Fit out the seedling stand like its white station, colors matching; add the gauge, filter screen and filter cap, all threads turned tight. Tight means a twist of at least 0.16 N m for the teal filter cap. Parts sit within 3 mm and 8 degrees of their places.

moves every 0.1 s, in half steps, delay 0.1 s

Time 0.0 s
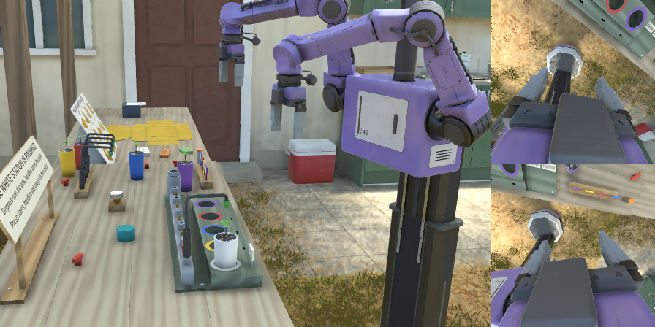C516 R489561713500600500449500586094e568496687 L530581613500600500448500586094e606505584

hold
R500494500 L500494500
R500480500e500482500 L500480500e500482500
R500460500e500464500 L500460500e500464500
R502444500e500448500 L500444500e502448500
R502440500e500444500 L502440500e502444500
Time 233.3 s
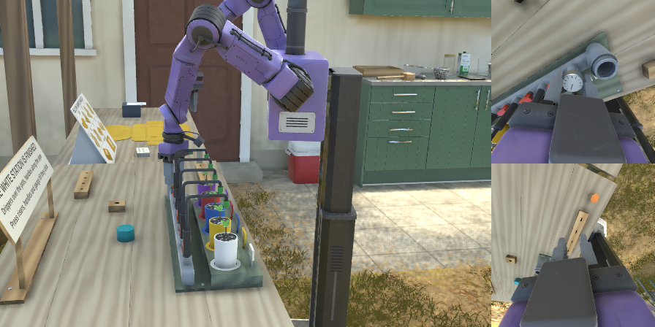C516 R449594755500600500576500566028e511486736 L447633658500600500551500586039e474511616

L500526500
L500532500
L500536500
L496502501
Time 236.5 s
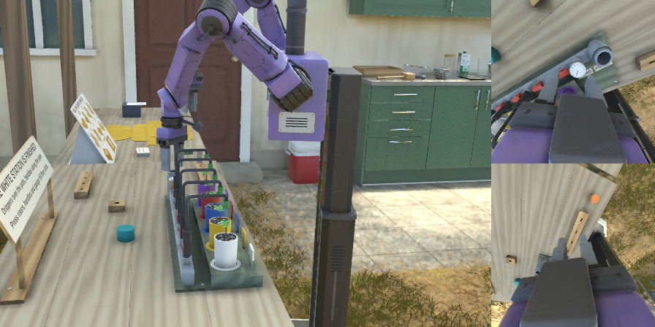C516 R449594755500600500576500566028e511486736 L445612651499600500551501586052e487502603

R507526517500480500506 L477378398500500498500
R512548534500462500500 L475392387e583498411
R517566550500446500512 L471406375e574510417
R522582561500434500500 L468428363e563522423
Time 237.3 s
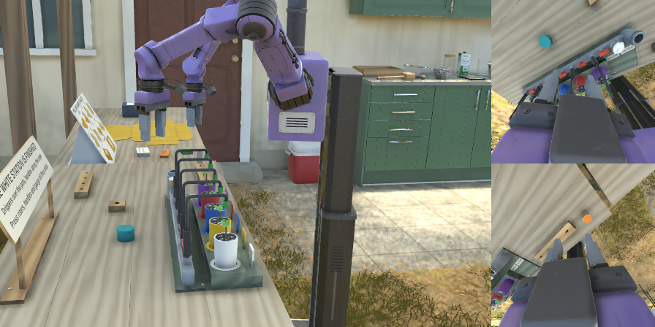C516 R454617770501600499526500596045e497491757 L436587610500600501551500586052e508506577

R516604540500458502500 L477530398
R508578523502476502500 L485526432
R504552511 L493518461
R502528502
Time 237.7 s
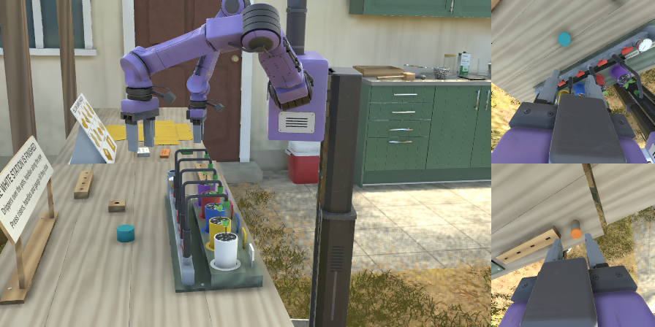C516 R456631775500600500507500600045e489499765 L433591597500600500551500586052e509510573

R502514500 L501502494
hold
hold
hold
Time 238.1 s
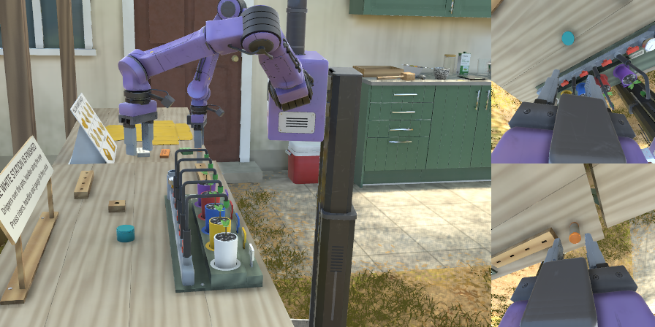C516 R456633775500600500507500600045e487501765 L433591596500600500551500586052e509510573

R503508504
R505518505
R505528505
R503532504
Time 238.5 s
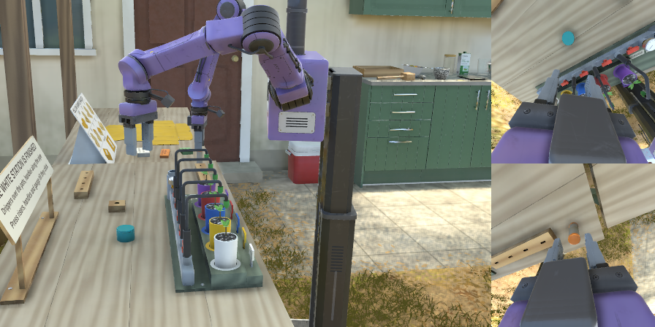C516 R457636776500600500507500600045e486502766 L433591596500600500551500586052e509510573

R500526502
R500518500500500500476
hold
hold
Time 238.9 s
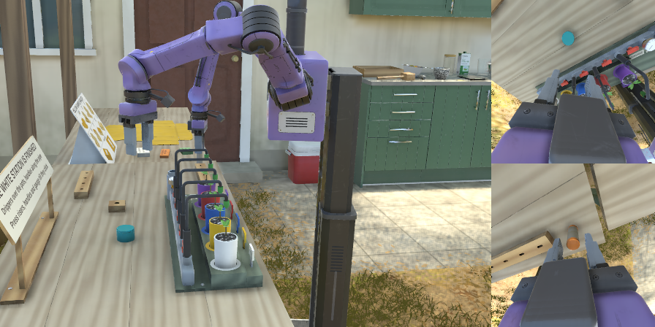C516 R457639776500600500507500600024e484505767 L433591596500600500551500586052e509510573

R500500500
R500496500
R500478500
R499454494500498500500
R496430470500492500500
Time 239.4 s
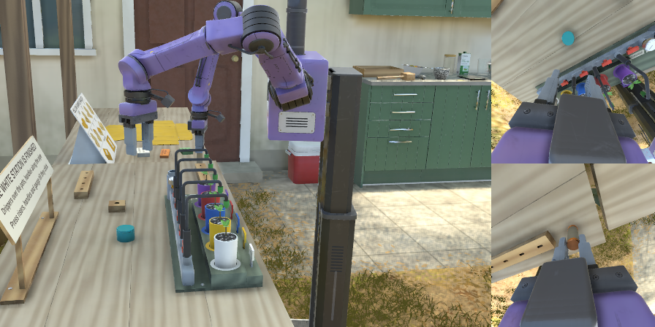C516 R457636776500600500507500600024e485503766 L432592596500600500551500586052e509510573

R493416442500484500500
R489416406500472500500
R486424381500466500500
R483438363500460500500
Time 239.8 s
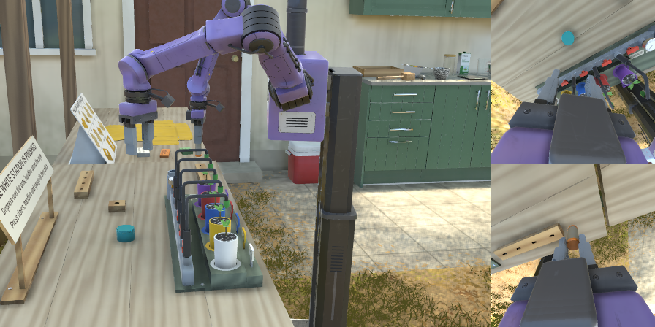C516 R455623763500600500494500600024e494493757 L433591596500600500551500586052e509510573

R481450353500458498500
R482456349498456498500
R482458347498454498500
R479458345498454500500
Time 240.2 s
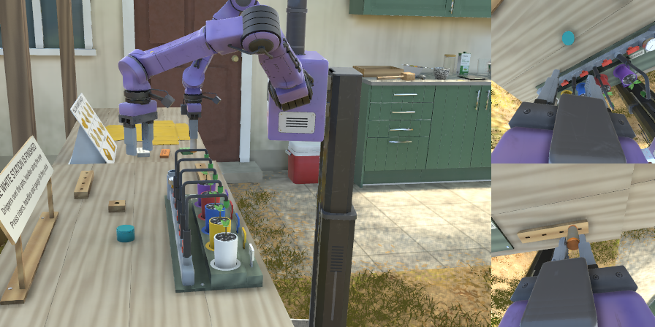C516 R452615739500600500471500596024e499490745 L433592596500600500551500586052e509510573

R481460345498454500500
R481460343498456500500
R481458343498454500500e497510464
R481458343498454498500e480516479
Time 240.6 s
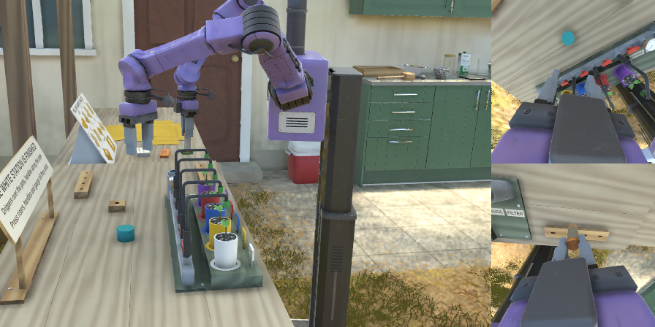C516 R450609717500600501450499587024e501490736 L433591596500600500551500586052e509510573

R479460345498454498500e469522485
R479464345498456500500e456532484
R480474347498456500500e449542477
R482494361498460500500e446552471
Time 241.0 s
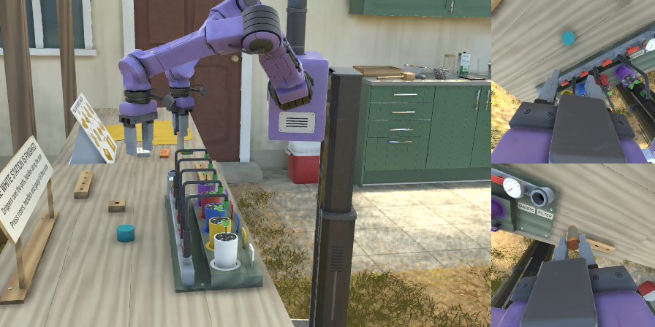C516 R447603692500600501429500571024e495495732 L433591596500600500551500586052e509510573

R484516383498466500500e444558470
R490538423498478500500e447556479
R494550456498488500500e453548490
R497546482e465536500
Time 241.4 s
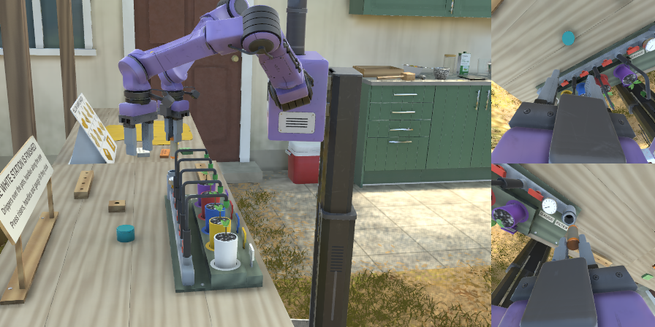C516 R444606673501600501418500557024e486504728 L433592596500600500551500586052e509510573

R499534494e476524504
R500518500e487514506
R500510500
hold
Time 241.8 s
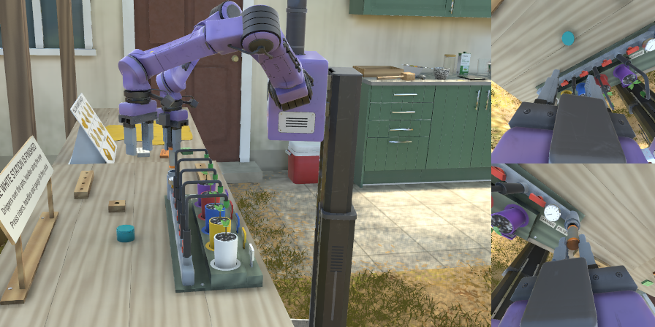C516 R444611673500600500417500556024e483507729 L433592596500600500551500586052e509510573

hold
hold
hold
R502502502500500502500
R504504501
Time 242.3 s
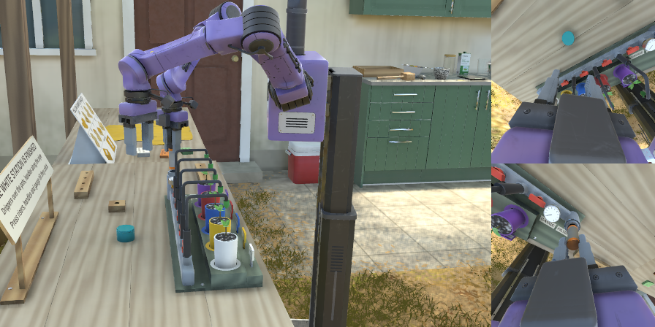C516 R444611673500600500417500556024e483508729 L433591596500600500551500586052e509510573

R504508501
R504510499500500502500
R502514500e494506499
R502514500e490510500
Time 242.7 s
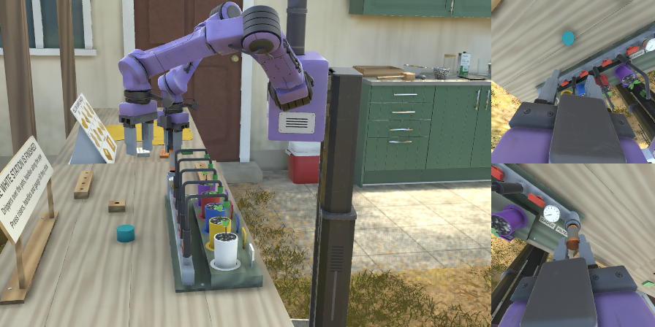C516 R445613672499600500417499556024e483508728 L433591596500600500551500586052e509510573

R500516500e488510502
R500514500e490510502
R500514500e492510501
R500514500e492512501
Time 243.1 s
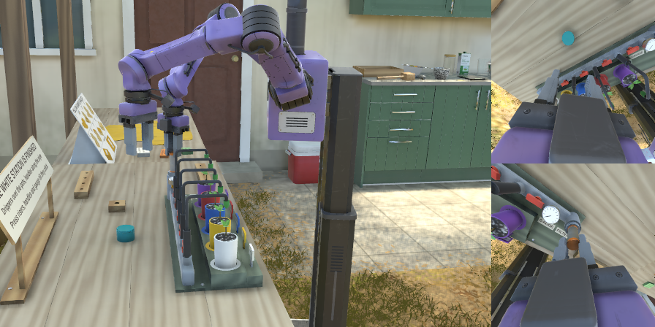C516 R445616672499600500417499556024e481509729 L433592596500600500551500586052e509510573

R500514500e492512501
R500514500e492510499
R500514500e492510499
R500516500e492510499
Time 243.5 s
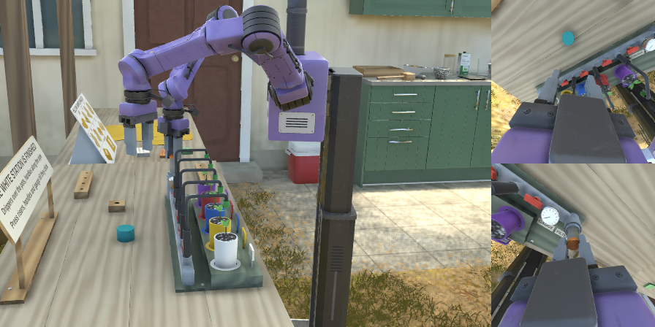C516 R445618672499600500417499556024e480511729 L433591596500600500551500586052e509510573

R500516502e492510501
R500516502e492510501
R500514502e492510501
R500514500e492512501
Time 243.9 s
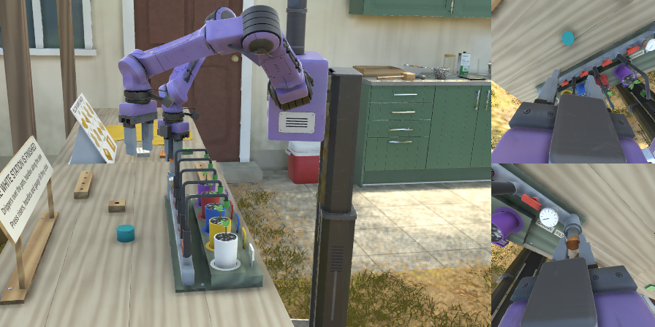C516 R445620673499600500417499556024e479513729 L433591596500600500551500586052e509510573

R500514500e492512501
R500514500e492512499
R500514500e494510499
R500516500e493510497
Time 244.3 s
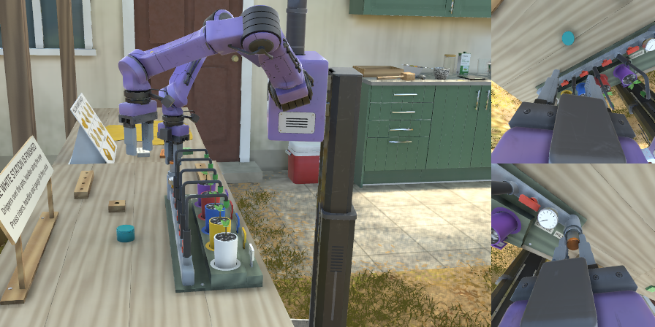C516 R444623673499600500417499556024e477515729 L433591596500600500551500586052e509510573

R502516500
R502514500
R500514500
R500514502
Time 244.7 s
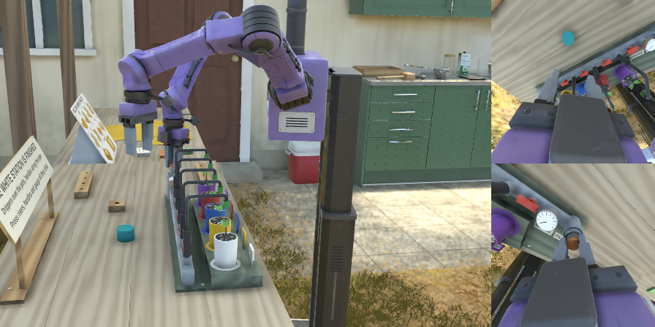C516 R444625672499600500417499556024e477516728 L433591596500600500551500586052e509510573

R500516502
R500516502e492514501
R500514500e491514504
R500500500e500500500
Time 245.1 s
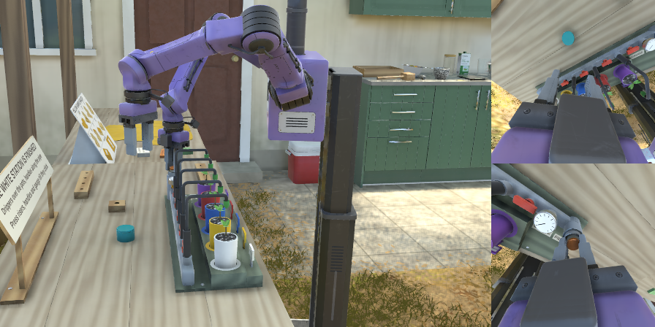C516 R444627673499600500417499556024e476518728 L433591596500600500551500586052e509510573

hold
hold
hold
hold
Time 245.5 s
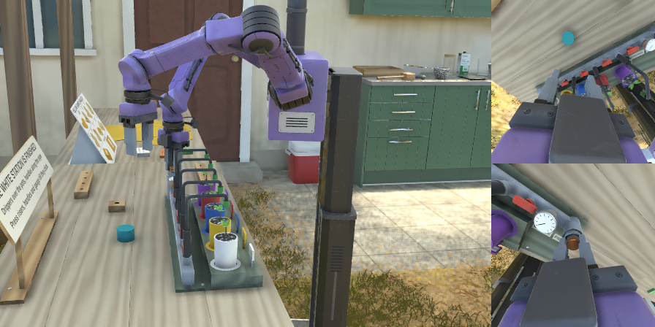C516 R444627672499600500417499556024e476517728 L433592596500600500551500586052e509510573

hold
R500500500500500500514
hold
hold
R500482502
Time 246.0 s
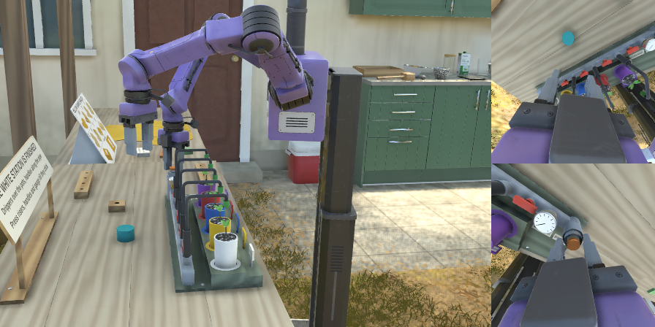C516 R444627672499600500417499556038e476517728 L433591596500600500551500586052e509510573

R501460504
R500436520
R499424547
R495422582
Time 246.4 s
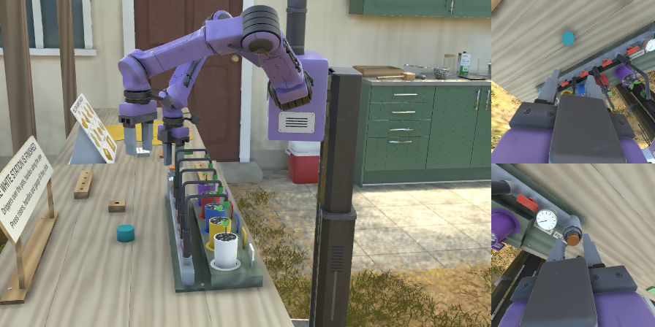C516 R444621674499600500417499556038e478512732 L433592596500600500551500586052e509510573

R493430615
R490442640e526452619
R490456654
R489466659
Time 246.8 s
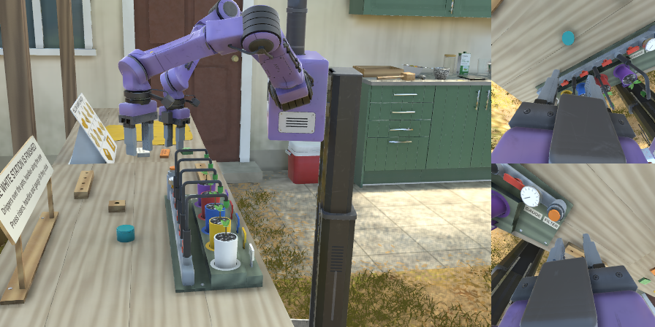C516 R443609692498600500417499556038e483503750 L433592596500600500551500586052e509510573

R491470660502500498500
R491472660
R491472660e549496621
R489472661 L496516499500498500500
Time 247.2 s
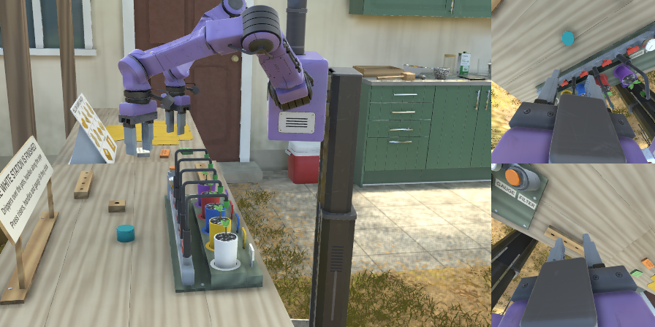C516 R441603721499600500417499556038e490500770 L433591596500600500551500586052e509510573

R490472663 L490540500500492500507
R490474663 L481576497500486500500
R489474661e563522596 L473606495500480500510e445530508
R489474661502500498500 L466630492500478500500e429542511
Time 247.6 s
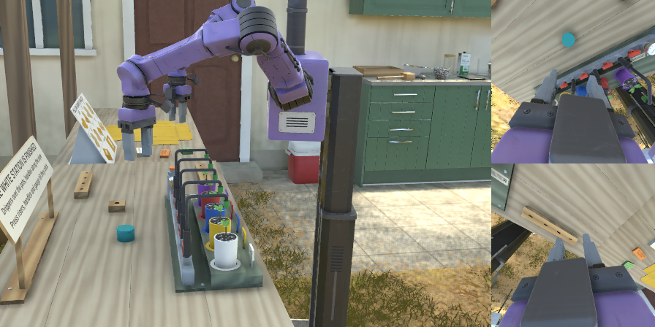C516 R439599744499600500417499556038e500501787 L431599596500600500547500588067e503512574

R489474661 L462644493500476500504e422552517
R489474659 L462648493500476502500e419558521
R490476652 L466646494498476502500e421564525
R492478632 L473630497498480502500
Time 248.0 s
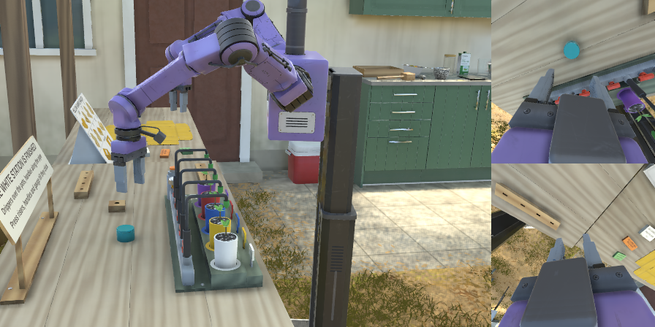C516 R437594772500600499417500556038e510507800 L424625595501600500533500594070e490521577

R495482605 L481608497500486502500
R496488568 L489576498
R499494537 L495548497
L498526498
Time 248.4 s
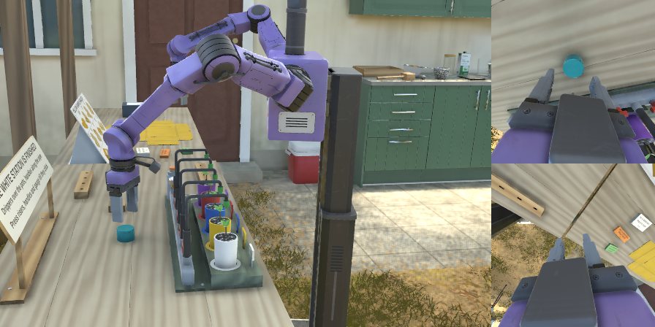C516 R436592786500600500417500556038e514510804 L422640594501600500527500596070e483529580

hold
R500500502500500500500 L500506500
hold
hold
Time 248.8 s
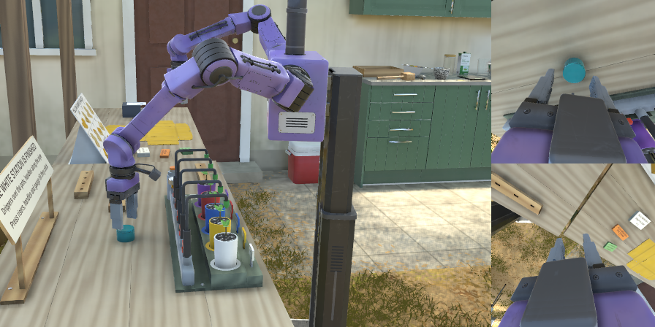C516 R436592786500600500417500556038e514510804 L422641594500600500527500596070e482530580

hold
L500516502
L499532504
L499546504
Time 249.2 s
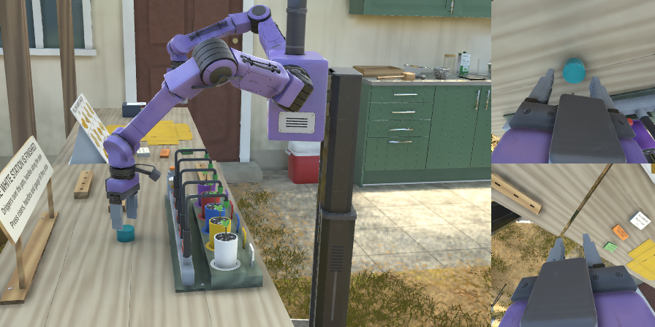C516 R436592787500600500417500556038e514510804 L422643594500600500527500596070e481531580

L500546502
L500534500
L500520500500500500474
L500508500
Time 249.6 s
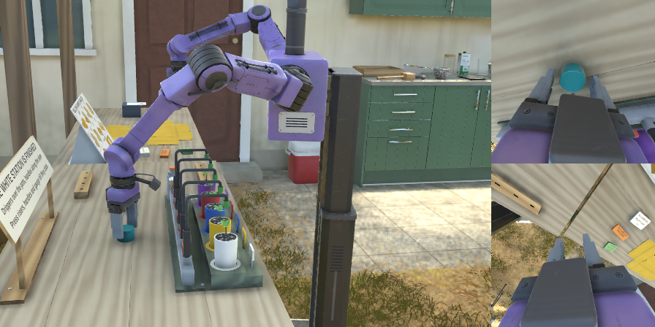C516 R436592787500600500417500556038e514510804 L421649595500600500527500596070e479535582

hold
hold
L500496500
L500476500500500500497e511488492
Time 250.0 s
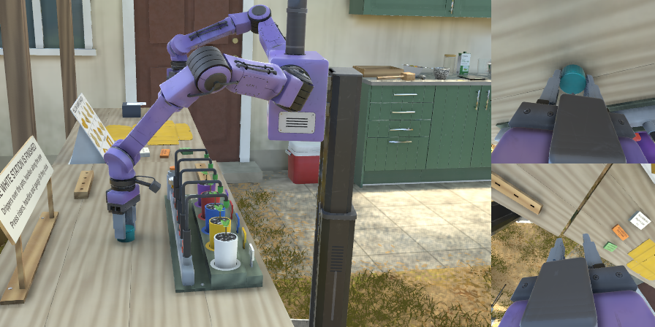C516 R436592787500600500417500556038e514510804 L422650595500600500528500596047e479535582

L500450500e520472488
L503424504e528458487
L506410513e533448490
L514406540e531438500
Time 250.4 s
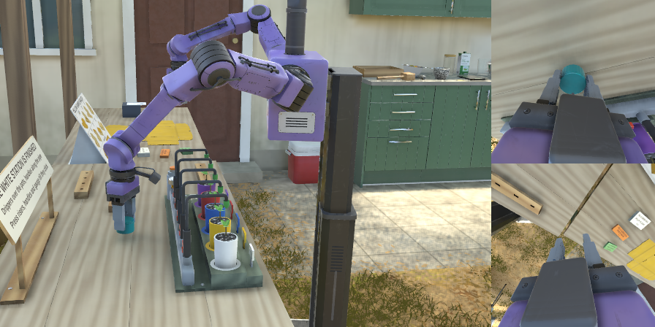C516 R436592786500600500417500556038e514510804 L422640595500600500527500596047e483529580

L521406569e525432514
L529416602e516430530
L537426623e508432543
L542438637e500436557
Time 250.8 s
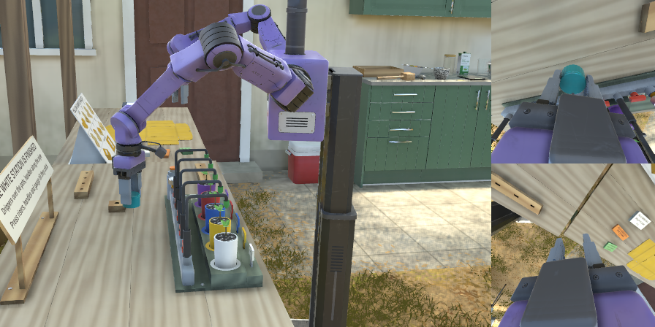C516 R436592786500600500417500556038e514510804 L426625609500600500527500596047e486518583

L545446642e494440566
L546452646e491446571
L546456648e492450575
L546456648e492456579
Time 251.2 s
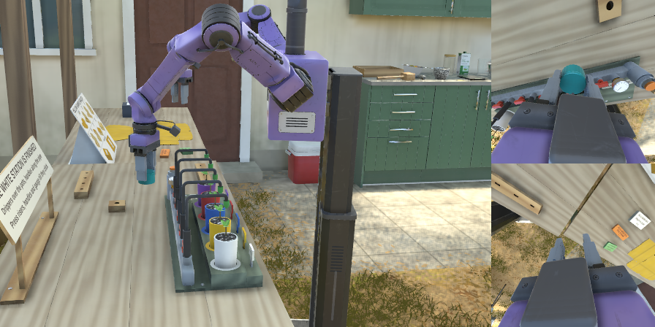C516 R436592787500600500417500556038e514510804 L433617633500600499527501596047e485508595

L546458648e493460583
L546462648e492466587
L546472646e491474591
L543492632e486488588
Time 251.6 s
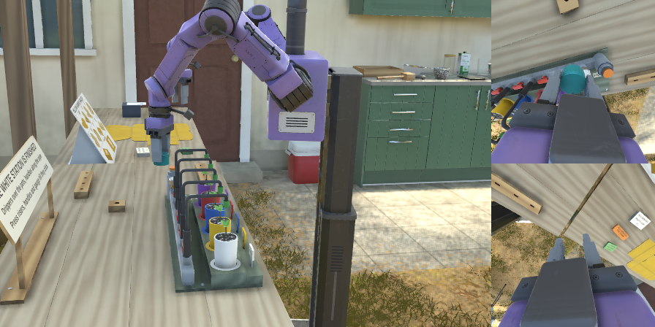C516 R436592787500600500417500556038e514510804 L441610660500600499527501596047e484502609

L535514611e480500581
L524536577e475514564
L512548544e474520546
L506546519e479520528
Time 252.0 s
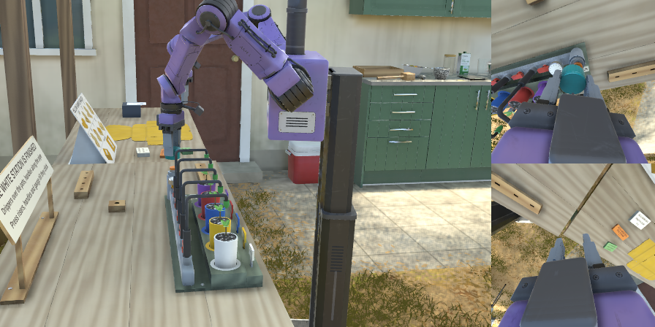C516 R436592787500600500417500556038e514510804 L445615672500600499527501596047e480503621

L501534506e486514515
Le493508505
L500508500
L500504500
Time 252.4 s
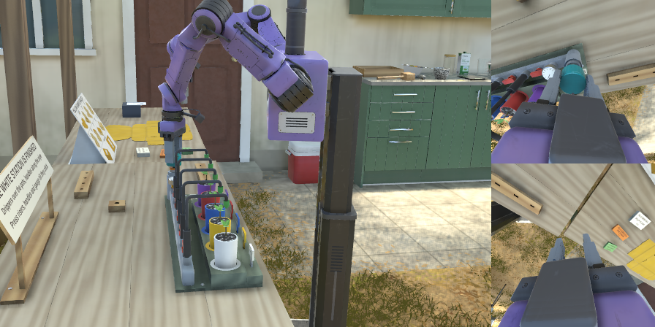C516 R436592787500600500417500556038e514510804 L445619672500600500528500596047e478505623

hold
hold
hold
hold
L500500500
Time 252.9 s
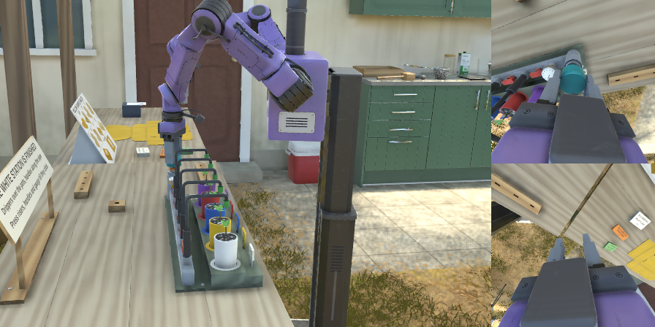C516 R436592787500600500417500556038e514510804 L445619672500600500527500596047e478505623

L498502500
L498506500
L498512500
L500514500
L500516500
L500514498
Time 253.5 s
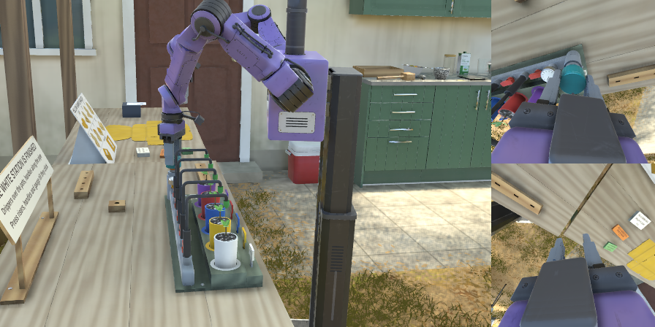C516 R436592787500600500417500556038e514510804 L444621673500600500527500596047e477506624

L500514498
L500514498
L500516500
L500516500
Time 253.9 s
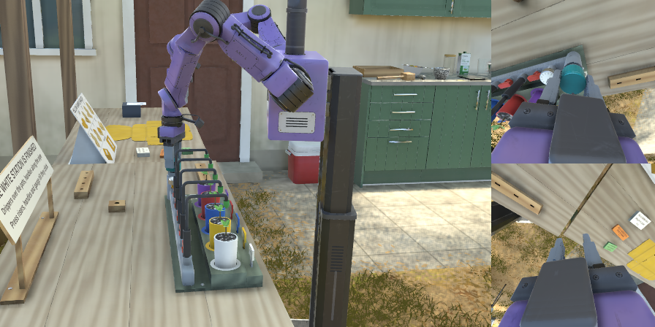C516 R436592787500600500417500556038e514510804 L444623672500600500527500596047e476507625

L500516500
L500512500
L500500500
hold
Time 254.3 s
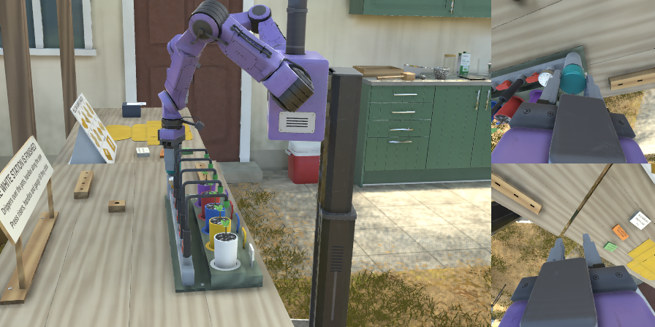C516 R437592787500600500417500556038e514510804 L444625672500600500527500596047e476508626

hold
hold
hold
hold
